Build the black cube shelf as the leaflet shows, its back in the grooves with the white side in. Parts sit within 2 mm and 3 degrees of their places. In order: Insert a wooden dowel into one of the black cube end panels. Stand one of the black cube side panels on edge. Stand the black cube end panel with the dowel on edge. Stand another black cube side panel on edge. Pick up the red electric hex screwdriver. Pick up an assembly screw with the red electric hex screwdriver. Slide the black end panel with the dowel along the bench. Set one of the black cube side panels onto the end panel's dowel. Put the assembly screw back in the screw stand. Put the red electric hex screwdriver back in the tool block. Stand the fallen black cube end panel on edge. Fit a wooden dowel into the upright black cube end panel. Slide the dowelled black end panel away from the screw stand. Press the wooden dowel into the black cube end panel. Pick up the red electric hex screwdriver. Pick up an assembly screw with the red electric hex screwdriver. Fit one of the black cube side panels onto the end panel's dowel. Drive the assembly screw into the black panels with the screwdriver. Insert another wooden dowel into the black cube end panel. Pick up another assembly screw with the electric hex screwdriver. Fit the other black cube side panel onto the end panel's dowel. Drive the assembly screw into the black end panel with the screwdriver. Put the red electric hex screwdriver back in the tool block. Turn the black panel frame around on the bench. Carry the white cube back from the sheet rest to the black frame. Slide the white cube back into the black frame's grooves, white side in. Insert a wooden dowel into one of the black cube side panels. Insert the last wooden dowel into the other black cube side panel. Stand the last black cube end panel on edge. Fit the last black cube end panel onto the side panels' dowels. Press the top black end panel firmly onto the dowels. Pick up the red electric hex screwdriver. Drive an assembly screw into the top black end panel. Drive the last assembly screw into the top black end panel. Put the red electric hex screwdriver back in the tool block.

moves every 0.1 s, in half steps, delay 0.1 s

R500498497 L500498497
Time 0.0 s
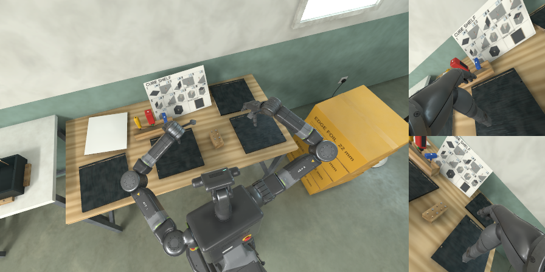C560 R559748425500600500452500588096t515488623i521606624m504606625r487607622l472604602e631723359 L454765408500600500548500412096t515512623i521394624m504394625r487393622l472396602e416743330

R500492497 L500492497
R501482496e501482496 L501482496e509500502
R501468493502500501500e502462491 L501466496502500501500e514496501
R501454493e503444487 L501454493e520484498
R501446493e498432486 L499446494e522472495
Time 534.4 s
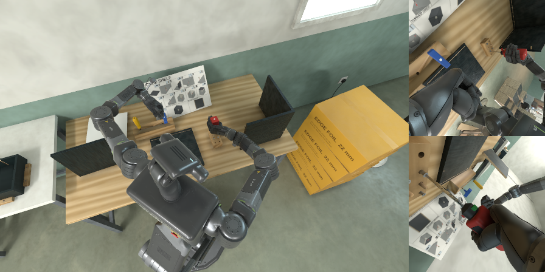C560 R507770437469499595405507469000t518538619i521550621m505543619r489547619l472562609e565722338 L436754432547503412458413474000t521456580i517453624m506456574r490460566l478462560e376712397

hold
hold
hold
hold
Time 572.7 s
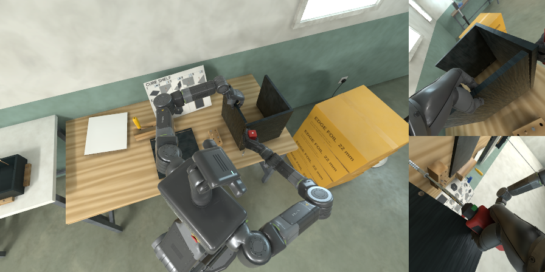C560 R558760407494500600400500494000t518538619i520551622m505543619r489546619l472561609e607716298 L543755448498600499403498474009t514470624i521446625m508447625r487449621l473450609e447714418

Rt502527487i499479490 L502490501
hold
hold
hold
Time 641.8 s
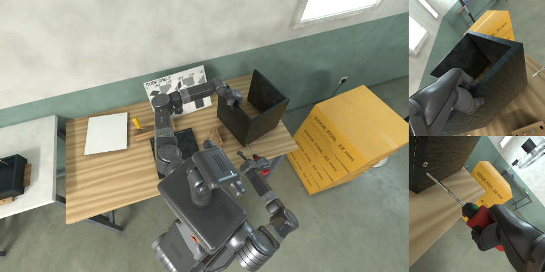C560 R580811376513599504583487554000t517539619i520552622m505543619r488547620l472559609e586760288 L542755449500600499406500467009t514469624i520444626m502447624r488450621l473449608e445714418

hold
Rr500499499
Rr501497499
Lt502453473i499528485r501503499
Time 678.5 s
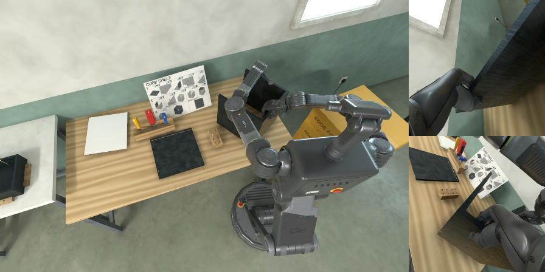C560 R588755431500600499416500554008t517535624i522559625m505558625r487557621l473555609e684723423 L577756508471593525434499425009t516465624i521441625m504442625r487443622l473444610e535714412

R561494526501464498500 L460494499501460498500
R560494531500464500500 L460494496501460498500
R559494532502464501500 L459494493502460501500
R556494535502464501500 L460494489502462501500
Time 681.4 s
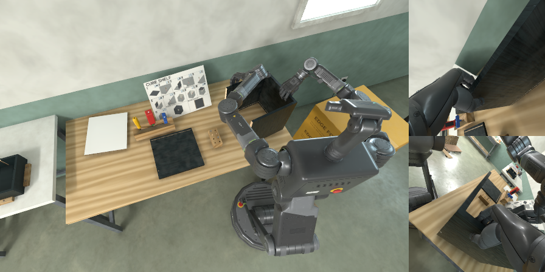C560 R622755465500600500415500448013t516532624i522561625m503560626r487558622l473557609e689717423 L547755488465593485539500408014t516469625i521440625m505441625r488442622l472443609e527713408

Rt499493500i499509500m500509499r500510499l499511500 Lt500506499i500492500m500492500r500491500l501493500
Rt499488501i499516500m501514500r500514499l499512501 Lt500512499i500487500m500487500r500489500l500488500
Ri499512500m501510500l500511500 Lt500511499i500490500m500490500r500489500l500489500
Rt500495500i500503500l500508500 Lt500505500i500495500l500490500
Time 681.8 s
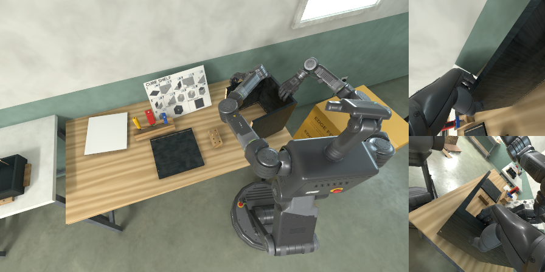C560 R622755466500600499415500448029t515526624i522571625m503569625r487568621l472567609e689717423 L547756489465593485539500408029t515476624i521432625m505432625r488433622l473435610e527713408

Ri500497500r501501501 Lt500499500
Rt500499500i500498500r501500501l500503500 Lr500498500l500496500
Lm499499500
Rl500501500 L500498497
hold
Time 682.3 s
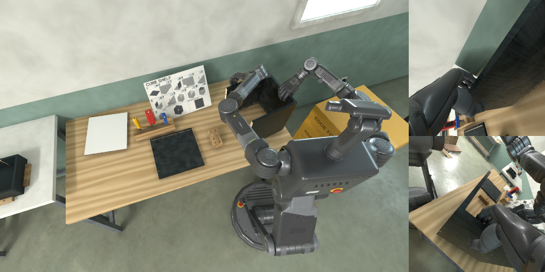C560 R622755466500600500415500448039t515520624i521574625m504573625r488574622l472576609e689717423 L547756489465593485539500408038t516480624i521427625m504426625r488426622l473424610e527713408

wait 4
R497496497
hold
R500498497
hold
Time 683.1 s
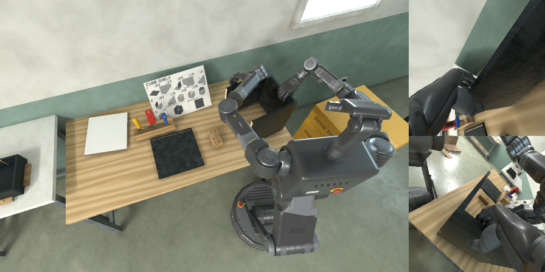C560 R622755466500600500415500448039t515520624i521574625m504573625r488574622l472576609e688717423 L547756489465593485539500408039t516480624i521427625m504426625r488426622l473424610e527713408

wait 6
R500472497t500498500i500502500m500503500r500503500l500503500e499480504 L500472497t499503500i500497500m500498500r500498500l500498500
R500446497500502500500 L501446496
R500416497501510498500 L506420492500508500500
R500412497500518497500 L513418484500518500500e484460497
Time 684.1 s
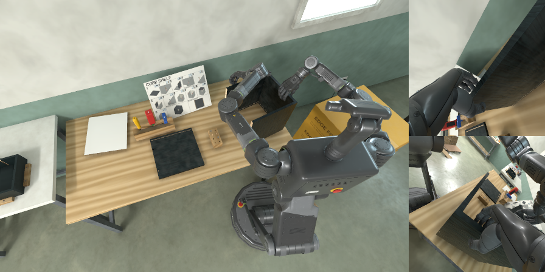C560 R622751466500600500414500448042t515519624i521575625m504576625r488576622l472578609e689714424 L547751489465593485539500408042t515482624i522424625m504425625r487424622l473422610e526711409

R500430497500530497500 L519432477500528500500
R500460497498536496500 L521458474500536500500
R501480498499540494500 L524480470500540500500
R500486500499542494500 L525488472500540500500
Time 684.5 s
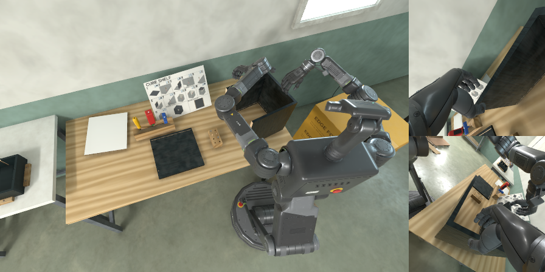C560 R622738465502600499407502464043t515518624i521576625m504576625r488577622l472579609e692709424 L550739485463593491523500403044t515482624i522424625m504424625r487424622l473422610e522706407

R500488500499542494500e528488491 L525492469500540500500
R500488497498540496500 L524492470500540500500
R500488497499540494500 L525492469498542499500
R500488497499542494500 L524492470498540499500
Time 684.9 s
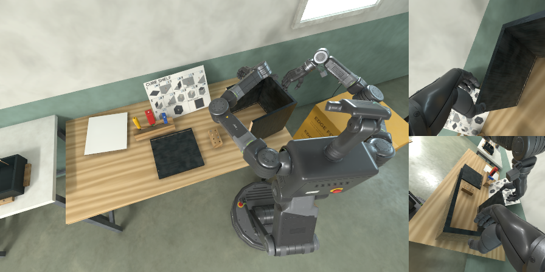C560 R622736466506600497401505490043t515518624i521576625m504576625r488577622l472579609e697707422 L555737480462592502496500400044t515482624i522424625m504424625r487424622l473422610e515706403

R498488499501542496500 L524492470500540500500
R498488499501542496500 L524492470500540500500
R501490498499540494500 L525492472500540500500
R501488498499540494500 L524492470498540499500e477496481
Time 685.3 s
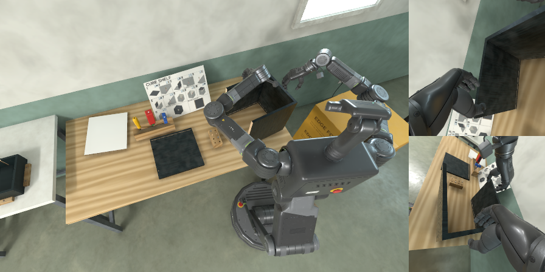C560 R622734466508600495401508514043t515518624i521576625m504576625r488577622l472579609e701705421 L559736476463592510473500404044t515482624i522424625m504424625r487424622l473422610e509707399

R501488498498542496500 L524492470500540500500
R498488499499542494500 L524492470500540500500
R500488497499542494500 L524492470500542500500
R500488497499540494500 L523492472498540499500
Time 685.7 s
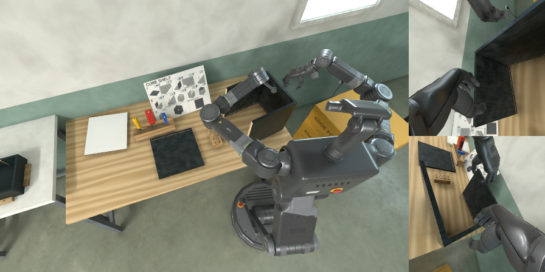C560 R622732466510599492411512544043t515518624i521576625m504576625r488577622l472579609e702702421 L565735471468592521445500416044t515482624i522424625m504424625r487424622l473422610e505707395

R503488500500542497500e500478500 L523492472498540499500
R503488500500540497500e500476500 L523492472500540500500
R504490501501542498500 L524492470500540500500e489500488
R507492501501542498500e501486498 L524492470500540500500
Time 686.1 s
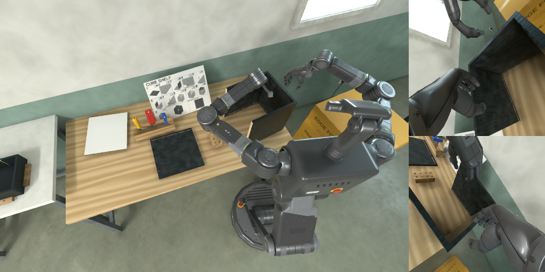C560 R622730466510599489427515566043t515518624i521576625m504576625r488577622l472579609e702698421 L569734466475593528425500434044t515482624i522424625m504424625r487424622l473422610e502708392

R512486502502542501500 L524486473501540498500
R514494501502540501500 L523496472498540499500
R516492503505540504500 L523492472498540499500
R519492502505540507500 L523492472500540500500
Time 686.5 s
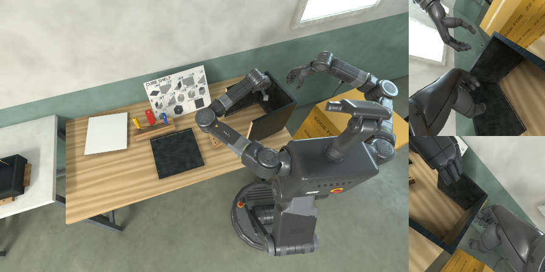C560 R623729466506599487448514584043t515518624i521576625m504576625r488577622l472579609e703696420 L574733461484593534410500457044t515482624i522424625m504424625r487424622l473422610e500708391

R520494504507540508500 L524492473500540500500
R523494503507540508500 L524492473500540500500
R523494503507540508500 L524492473500542500500
R525494504505540509500 L523492472500542500500
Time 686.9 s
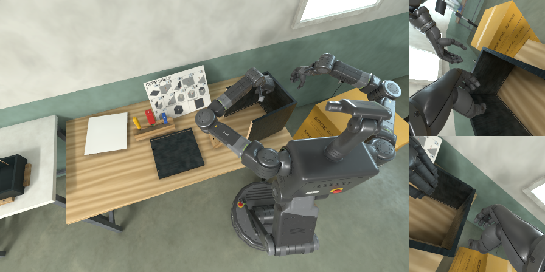C560 R627728467498600490471509595043t515518624i521576625m504576625r488577622l472579609e706695419 L579731456493593537402500482044t515482624i522424625m504424625r487424622l473422610e501709391

R523494503507540511500 L523492472500542500500
R523496503508540509500 L521492474500540500500
R523496503507540508500e507496498 L523490475500540500500
R523496503507540508500e505496497 L524492473500540500500
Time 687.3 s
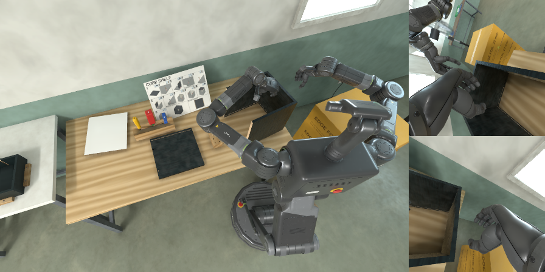C560 R631727469490599497497503600043t515518624i521576625m504576625r488577622l472579609e709696417 L583730451504592538401500510044t515482624i522424625m504424625r487424622l473422610e502710392

R523494503507540508500e504494498 L524492473500540500500e517498517
R523494503508540509500 L523494475500540500500
R520492504507540511500 L523490475500540500500
R520494504507540511500 L521492474499540502500
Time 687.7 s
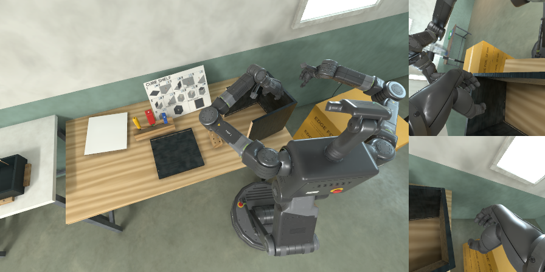C560 R635727470484599504524500597043t515518624i521576625m504576625r488577622l472579609e710695417 L588729447514592536407500536044t515482624i522424625m504424625r487424622l473422610e505710395

R520496504507538508500 L524492473499540502500
R522494502507538508500 L523492475500540500500
R522496502507540508500 L523492475500540500500
R522494502507540511500 L523492475500540500500
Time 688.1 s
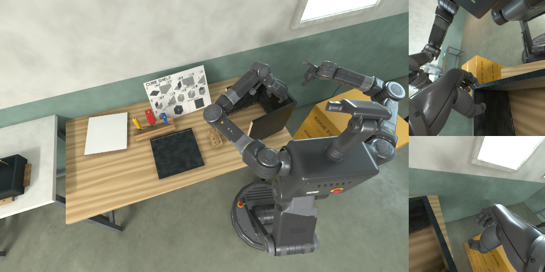C560 R639726472480597514549498587043t515518624i521576625m504576625r488577622l472579609e709696417 L593728442523593531420500560044t515482624i522424625m504424625r487424622l473422610e511711399

R520496504508540509500e492496507 L523492475500540500500
R520494504507540508500e491494505 L523492475500540500500
R520494504507540508500e489486504 L524492473500540500500
R519494502507538508500e493482502 L523492475500540500500
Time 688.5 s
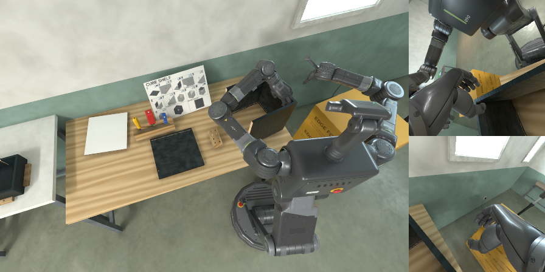C560 R643725473479595524570498571043t515518624i521576625m504576625r488577622l472579609e708696418 L598727437530592523439500579044t515482624i522424625m504424625r487424622l473422610e517711404

R516496503505532507500e494476501 L519494479500532500500
R511496499503524505500e494480501 L514494486499524502500
R507498498502514504500 L508496491499514502500
R501496498 L502496494500506500500
